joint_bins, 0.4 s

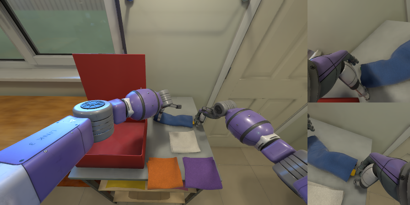R joints 44 39 -41 69 53 -56 28, 529 -263 873, -16 28 -95, 97 -12 -20, 15, tips 15 32 124, 21 61 126, 4 61 125, -13 62 122. L joints 75 -1 -92 50 35 -62 64, 584 -31 913, 0 15 -99, -100 1 0, 96, tips 15 10 124, 21 -102 125, 4 -103 126, -12 -104 122. Torso joints 540. Base. Head 0 42. Camera 86 0 1442, 74 0 -67, 0 -100 0

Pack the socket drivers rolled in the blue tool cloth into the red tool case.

128 128 128 128 128 128 128 40 128 128 128 128 128 128 128 128 128 128 128 128 124 136 139 129 149 169 90 255 128 129 128 128 128 128 128 128 128 128 127 128 128 128 128 128 128 128
